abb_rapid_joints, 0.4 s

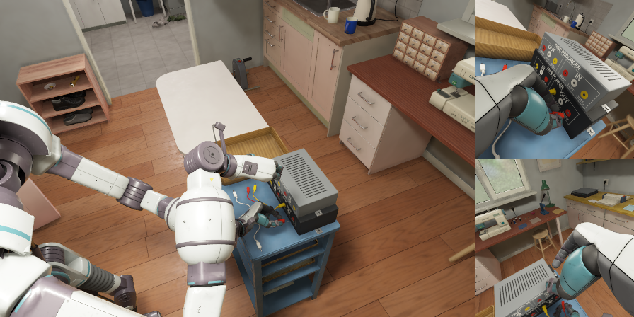R joints 70 38 -56 120 24 -93 119, 726 -73 403, 48 47 -74, 70 -71 0, 12, tips 21 35 153, 23 81 155, 9 54 93. L joints 39 5 -53 85 -33 -83 145, 767 -69 81, 77 -27 -57, -30 -95 4, 0, tips 22 -45 153, 24 -72 155, 9 -55 79. Torso joints 555. Base. Camera 455 -670 1113, 20 68 -71, 93 -35 -7
T_ROB_R: MoveAbsJ [69.7,38.1,-55.7,120.0,24.2,-92.9,118.8], vmax, fine, tool0;
T_ROB_R: g_MoveTo 12.2;
T_ROB_R: Set_thumb [21.0,34.9,152.9];
T_ROB_R: Set_index [23.0,80.8,154.5];
T_ROB_R: Set_middle [8.7,54.2,92.9];
T_ROB_L: MoveAbsJ [39.0,4.9,-52.9,84.7,-33.3,-82.6,145.0], vmax, fine, tool0;
T_ROB_L: g_MoveTo 0.0;
T_ROB_L: Set_thumb [22.0,-44.9,153.2];
T_ROB_L: Set_index [24.1,-72.2,154.9];
T_ROB_L: Set_middle [8.9,-55.0,79.0];
Set_torso [555.4];
Set_base [0.0,0.0,0.0];

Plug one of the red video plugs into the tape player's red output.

T_ROB_R: MoveAbsJ [69.9,38.1,-55.7,120.1,24.2,-93.0,118.8], vmax, fine, tool0;
T_ROB_R: g_MoveTo 12.4;
T_ROB_R: Set_thumb [21.1,34.7,152.9];
T_ROB_R: Set_index [22.5,80.8,154.4];
T_ROB_R: Set_middle [8.0,54.1,92.2];
T_ROB_L: MoveAbsJ [43.5,-3.5,-53.0,69.8,-37.2,-93.4,156.9], vmax, fine, tool0;
T_ROB_L: Set_thumb [23.9,-62.8,147.2];
T_ROB_L: Set_index [27.0,-54.6,149.0];
T_ROB_L: Set_middle [8.9,-55.0,78.9];
Set_torso [554.6];
